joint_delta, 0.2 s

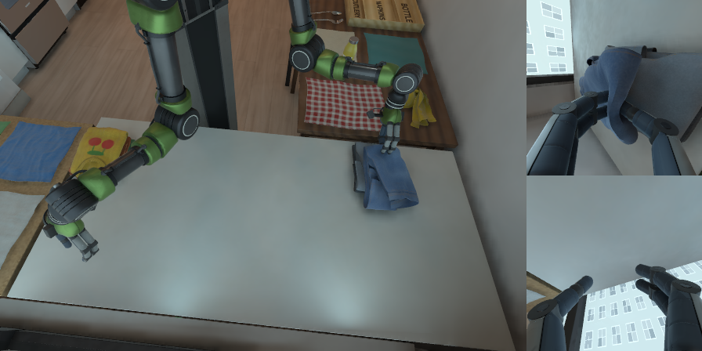R joints 80 0 106 -34 -80 -90, 121 -698 83, 17 -37 -91, 95 31 5, 59, tips 0 -39 146, 12 38 147, -12 37 146. L joints 9 13 92 10 -100 -61, 613 188 106, 45 -63 -63, -37 51 -78, 5, tips 0 11 143, 12 -12 146, -12 -11 145. Torso joints 647. Base. Camera 609 -499 838, -29 38 -88, 76 65 3

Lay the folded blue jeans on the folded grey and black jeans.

R500500500500500500501t500500500i500500500m500500500 L500499503500497495495t500490496i500509496m500509496 B500500500
